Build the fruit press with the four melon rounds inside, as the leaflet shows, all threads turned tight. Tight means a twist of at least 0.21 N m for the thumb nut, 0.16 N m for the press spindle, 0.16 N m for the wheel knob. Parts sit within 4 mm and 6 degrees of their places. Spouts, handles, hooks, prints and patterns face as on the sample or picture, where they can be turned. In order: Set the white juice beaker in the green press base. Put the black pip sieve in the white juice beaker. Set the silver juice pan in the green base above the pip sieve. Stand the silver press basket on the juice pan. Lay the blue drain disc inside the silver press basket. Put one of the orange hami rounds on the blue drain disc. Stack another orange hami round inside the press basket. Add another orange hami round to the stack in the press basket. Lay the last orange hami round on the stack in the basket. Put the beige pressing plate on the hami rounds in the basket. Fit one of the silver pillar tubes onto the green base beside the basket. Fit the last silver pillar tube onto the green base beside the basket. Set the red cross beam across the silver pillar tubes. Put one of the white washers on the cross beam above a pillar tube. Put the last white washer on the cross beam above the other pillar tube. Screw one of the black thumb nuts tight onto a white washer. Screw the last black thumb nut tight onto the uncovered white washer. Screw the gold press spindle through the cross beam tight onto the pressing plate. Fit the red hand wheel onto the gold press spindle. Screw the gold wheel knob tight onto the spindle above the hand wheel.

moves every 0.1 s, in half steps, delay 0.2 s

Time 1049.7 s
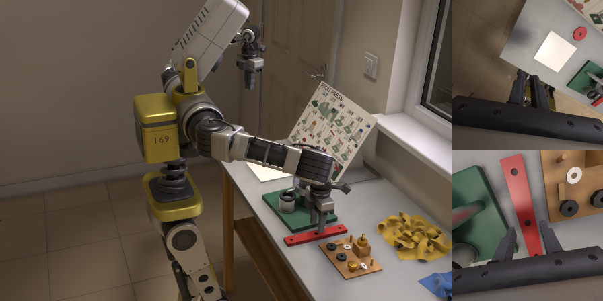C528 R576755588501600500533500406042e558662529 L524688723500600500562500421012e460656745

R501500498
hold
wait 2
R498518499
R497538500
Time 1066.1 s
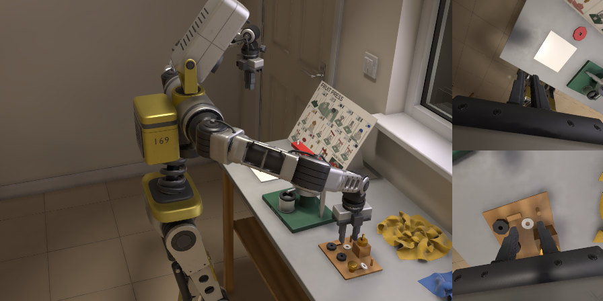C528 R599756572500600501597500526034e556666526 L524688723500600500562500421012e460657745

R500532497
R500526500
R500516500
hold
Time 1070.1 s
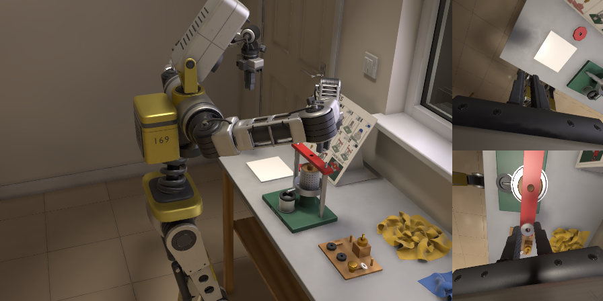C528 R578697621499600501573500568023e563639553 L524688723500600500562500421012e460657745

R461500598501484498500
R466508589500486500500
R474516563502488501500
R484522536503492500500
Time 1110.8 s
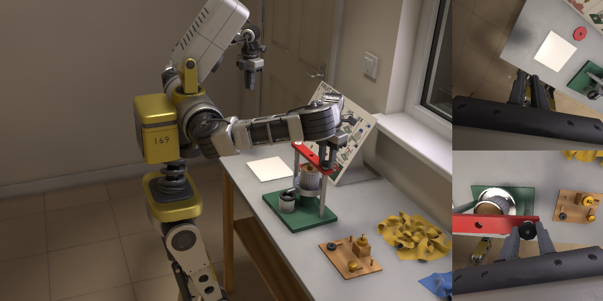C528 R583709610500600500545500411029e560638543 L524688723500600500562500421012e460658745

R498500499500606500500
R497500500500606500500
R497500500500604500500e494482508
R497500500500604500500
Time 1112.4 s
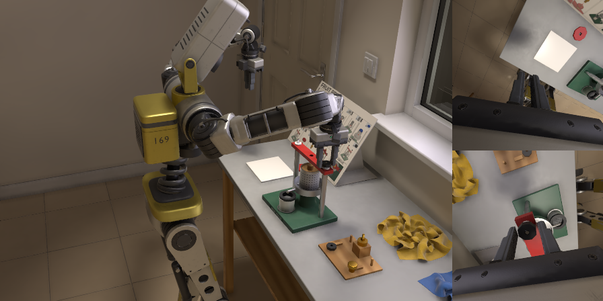C528 R583709609500600500417500445038e559632545 L524688723500600500562500421012e460657745

R500500500500394500500e504512495
R500500500500394500500
R500500500500396500500
R500500500500396500500
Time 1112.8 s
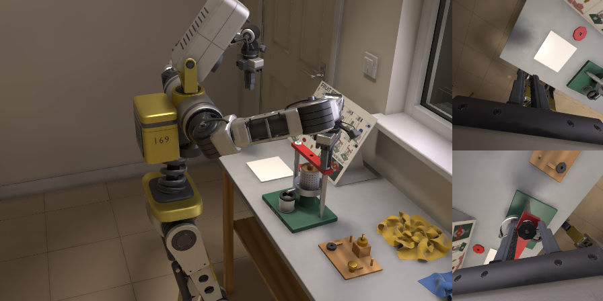C528 R583709609500600500472500404038e559635544 L524688723500600500562500421012e460657745

R500500500500396500500e502510494
R500500500500396500500
R500500500502396501500
R500500500502394501500
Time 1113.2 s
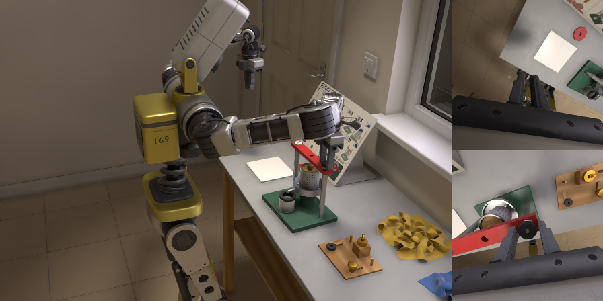C528 R583709609500600500548500412038e560638543 L524688723500600500562500421012e460657745

R500500500501394498500e501508496
R500500500501396498500
R500500500500396500500
R500502500500396500500
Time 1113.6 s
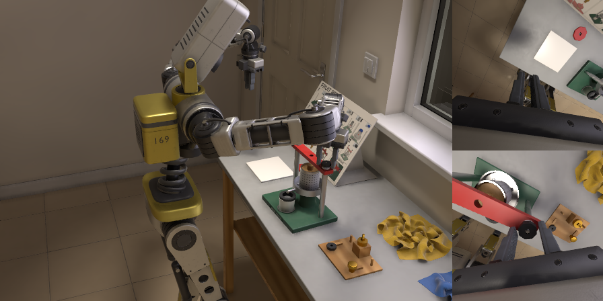C528 R583709609500600500596500474038e561641542 L524688723500600500562500421012e460657745

R500500500500396500500e501506498
R500500500500394500500
R500500500500394500500
R500500500500396500500
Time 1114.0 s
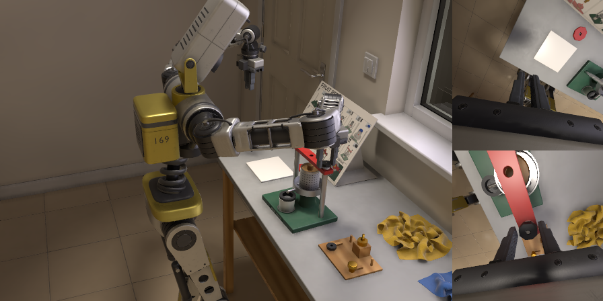C528 R583709609500600500581500559038e561643541 L524688723500600500562500421012e460657745

R500500500500396500500e502506501
R500500500500396500500
R500500500500396500500
R500500500500396500500e500502497
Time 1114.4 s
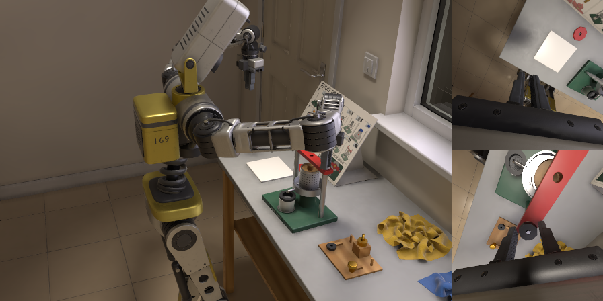C528 R583709609500600500515500599038e562645541 L524688723500600500562500421012e460657745

R500500500500394500500
R500500500500394500500
R500502500500402500500
R500500500500440500500
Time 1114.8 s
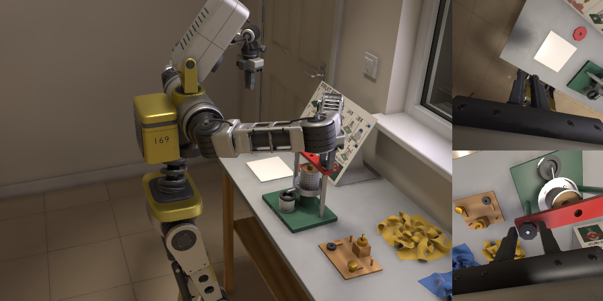C528 R583709609500600500448500585038e562647541 L524688723500600500562500421012e460657745

R500500500500480500500
hold
hold
R500500500500500500462
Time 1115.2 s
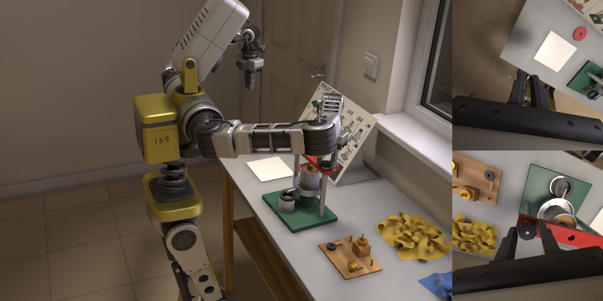C528 R583709609500600500421500561038e562648541 L524688723500600500562500421012e460657745

hold
hold
hold
R500500500500524500500
R500500500500566500500e499490502
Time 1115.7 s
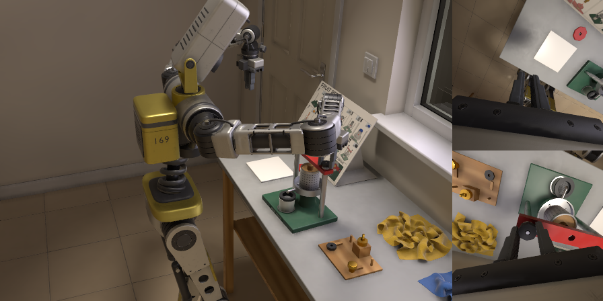C528 R583709609500600500421500561029e562648541 L524688723500600500562500421012e460657745

R500500500500594500500
R500500500500604500500
R500500500500606500500
R500500500500604500500e497488500
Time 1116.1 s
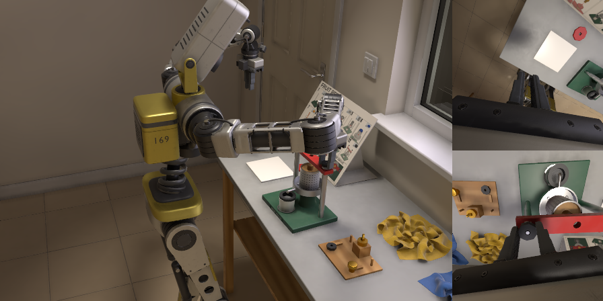C528 R583709609500600500462500592029e562646541 L524688723500600500562500421012e460657745

R500500500500604500500
R500500500500604500500
R501500498500604500500
R501500498500606500500e498486503
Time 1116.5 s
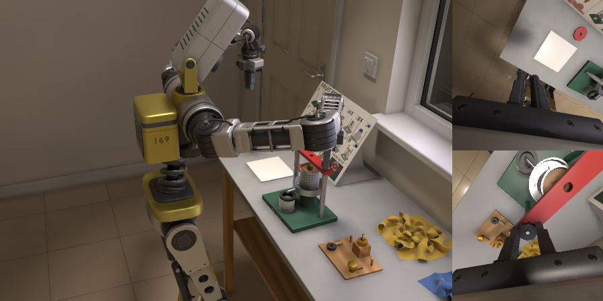C528 R583709610500600500548500588029e561644541 L524688723500600500562500421012e460657745

R500500497500606500500
R500500497500604500500
R500500497499604502500
R500500497499606502500
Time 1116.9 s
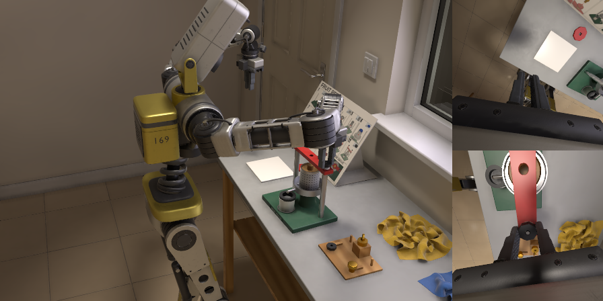C528 R583709610500600500593500537029e561642542 L524688723500600500562500421012e460657745

R500500497500606500500e496484502
R498500499502604501500
R498500499500604503500
R498500499500606503500
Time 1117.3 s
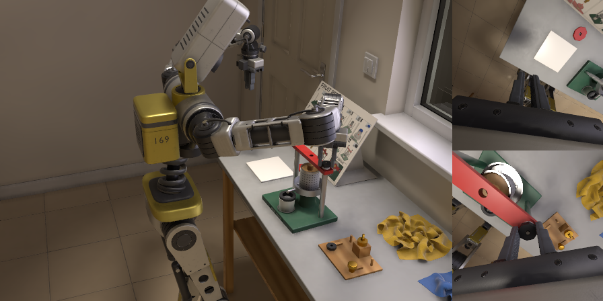C528 R583709610500600500591500459029e560640542 L524688723500600500562500421012e460657745

R498500499502606501500e496486502
R497500498502604501500
R497500498502604501500
R498500499502604501500
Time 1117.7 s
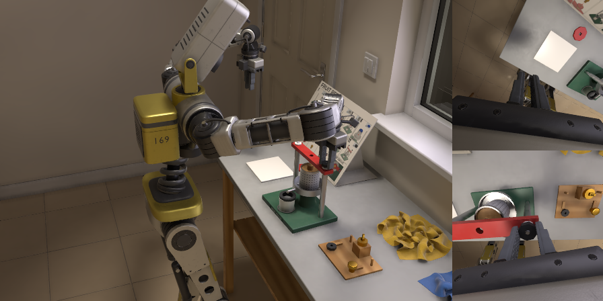C528 R583709610500600500535500406029e560637543 L524688723500600500562500421012e460657745

R497500500502604501500e496486505
R497500500500606500500
R497500500500606500500
R497500500500604500500
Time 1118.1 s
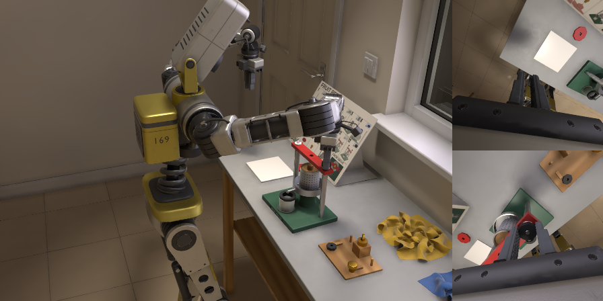C528 R583709609500600500449500414029e559634544 L524688723500600500562500421012e460657745

R497500500500604500500e493478507
R497500500500604500500
R497500500500580500510
R499500502500538500509
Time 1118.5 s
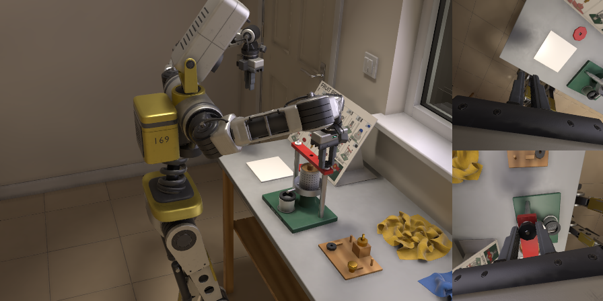C528 R583709609500600500403500476029e558631546 L524688723500600500562500421012e460657745

R499500502500510500500
hold
hold
hold
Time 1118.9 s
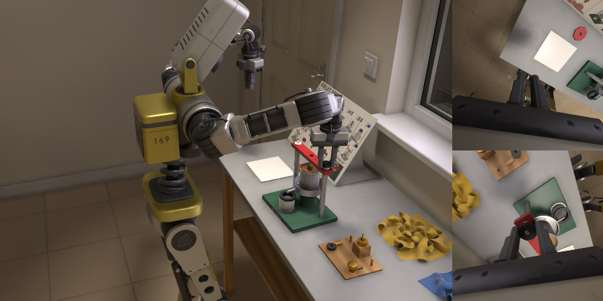C528 R583709609500600500400500493029e558630546 L524688723500600500562500421012e460657745

R500500500
hold
R501500498500476500500
R500500500500432500500
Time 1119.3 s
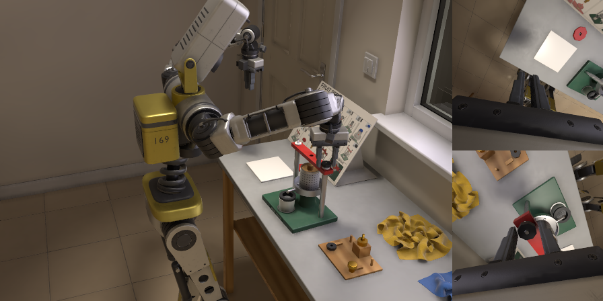C528 R583709610500600500400500493038e558630546 L524688723500600500562500421012e460657745

R500500500500404500500
R500500500500394500500
R500500500500392500500e503512492
R500500500500394500500
